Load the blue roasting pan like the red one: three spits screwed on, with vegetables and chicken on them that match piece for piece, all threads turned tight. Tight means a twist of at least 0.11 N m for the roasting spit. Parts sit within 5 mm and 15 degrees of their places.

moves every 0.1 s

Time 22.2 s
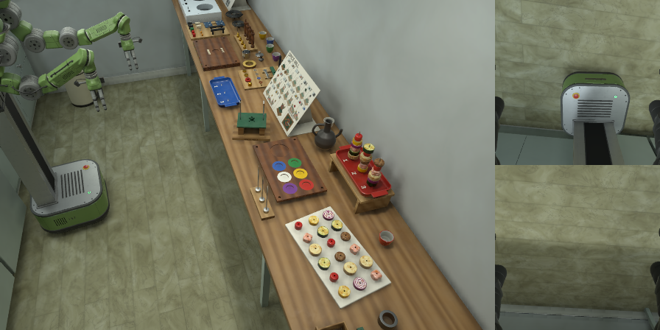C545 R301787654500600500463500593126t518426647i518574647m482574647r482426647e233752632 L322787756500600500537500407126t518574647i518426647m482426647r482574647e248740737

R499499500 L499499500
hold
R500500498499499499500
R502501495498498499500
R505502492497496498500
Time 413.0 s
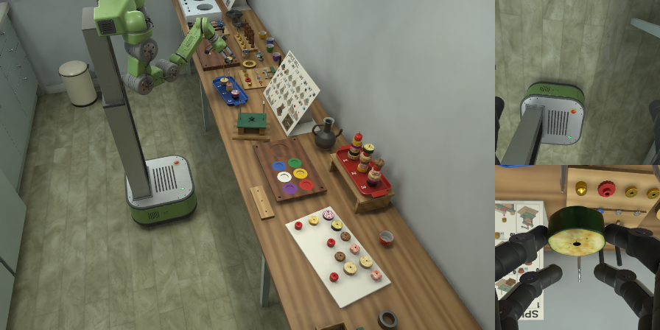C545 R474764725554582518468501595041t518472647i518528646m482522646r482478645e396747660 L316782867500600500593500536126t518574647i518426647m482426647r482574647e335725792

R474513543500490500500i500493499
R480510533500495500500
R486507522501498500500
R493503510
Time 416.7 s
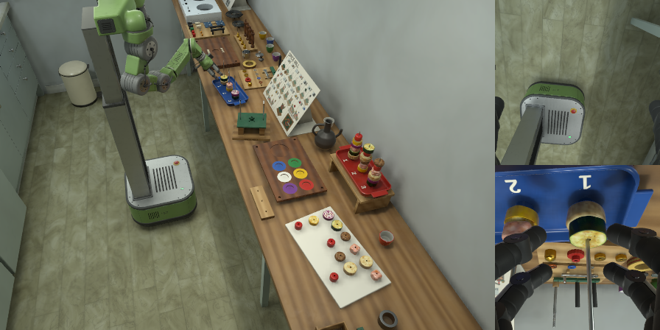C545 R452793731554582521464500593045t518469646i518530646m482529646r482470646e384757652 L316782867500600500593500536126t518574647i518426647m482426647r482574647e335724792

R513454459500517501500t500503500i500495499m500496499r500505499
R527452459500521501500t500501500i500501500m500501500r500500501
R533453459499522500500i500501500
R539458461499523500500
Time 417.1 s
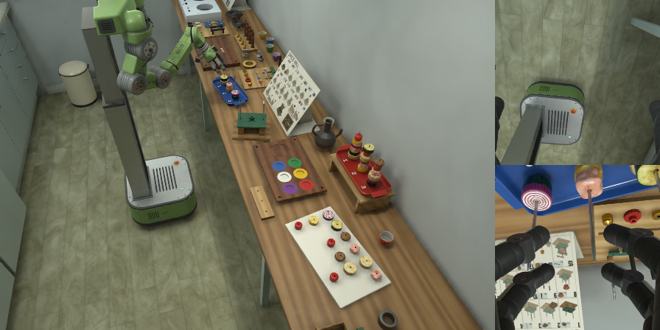C545 R464773713557582504493500600043t518471646i518529646m482529646r482471647e386750651 L316782867500600500593500536126t518574647i518426647m482426647r482574647e335724792

R545461463500524500500t500500501
R551465467500525500500
R555469470499524500500
R557475474499523499500
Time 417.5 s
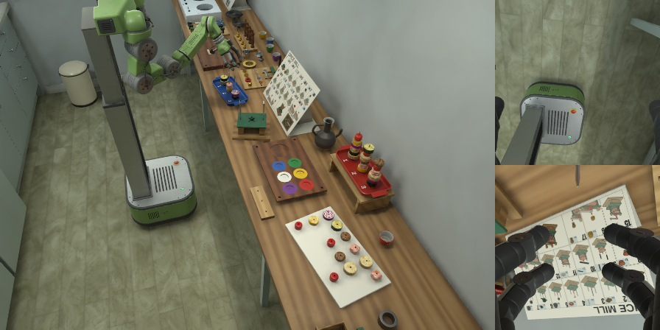C545 R486759699554583484528500596043t518471647i518529646m482529646r482471647e399741660 L316782867500600500593500536126t518574647i518426647m482426647r482574647e335724792

R556479478500522499500
R544484483500517499500
R529489488500511499500
R514494493500506499500
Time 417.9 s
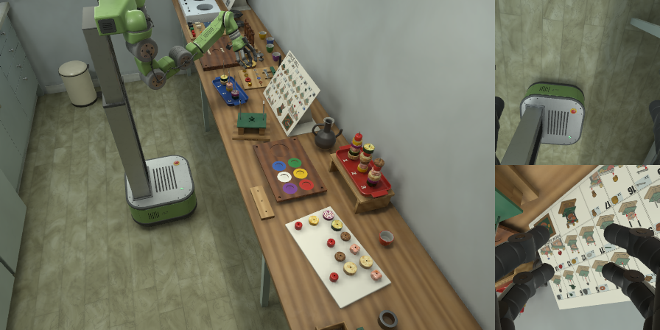C545 R503754693549582472549501587043t518471647i518529646m482529646r482471647e414732666 L316782867500600500593500536126t518574647i518426647m482426647r482574647e335724792

R503496496
hold
hold
hold
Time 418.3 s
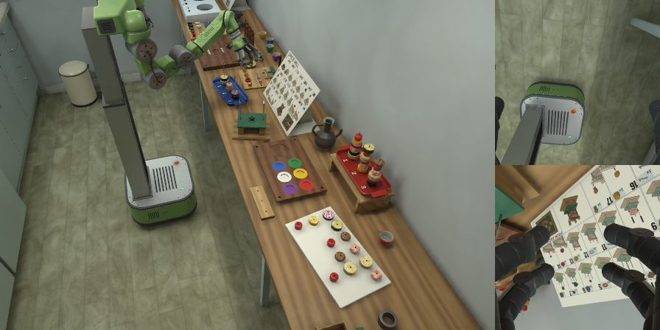C545 R503753692549582471549501587043t518471647i518529646m482529646r482471647e415731667 L316782867500600500593500536126t518574647i518426647m482426647r482574647e335724792

B500497500
B500493500
B501488500
B501483500
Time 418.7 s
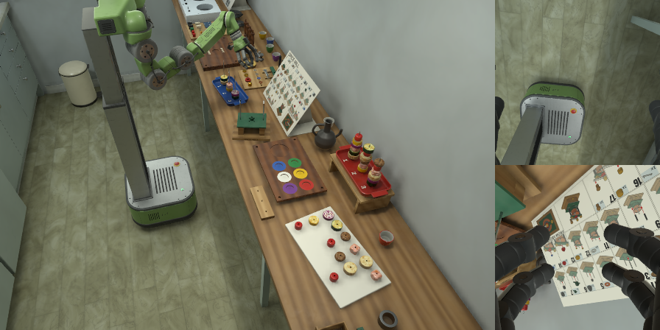C545 R504753690550582471549501587043t518471647i518529646m482529646r482471647e416731664 L317782864500600500593500536126t518574647i518426647m482426647r482574647e336724789

B501478500
B501474500
B502469500
B502465500
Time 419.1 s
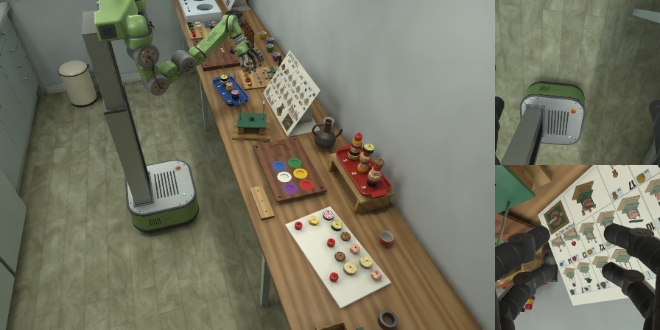C545 R508753678550582471549501587043t518471647i518529646m482529646r482471647e420731653 L321782852500600500593500536126t518574647i518426647m482426647r482574647e339724778

B502460500
B502456500
B503452500
B503449500
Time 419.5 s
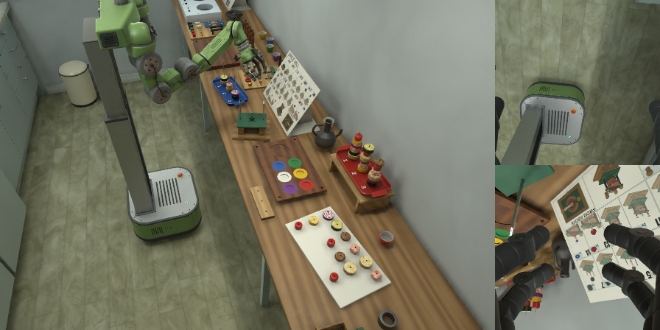C545 R514753659550582471549501587043t518471647i518529646m482529646r482471647e426731636 L327782833500600500593500536126t518574647i518426647m482426647r482574647e345724760

B503445500
B503442500
B503439500
B503436500
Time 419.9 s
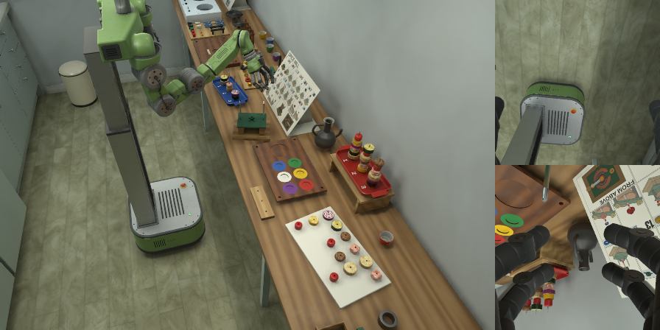C545 R523754635549582471549501587043t518471647i518529646m482529646r482471647e434731612 L336782809500600500593500536126t518574647i518426647m482426647r482574647e353724737

B504433501
B504431501
B504430500
B504429500
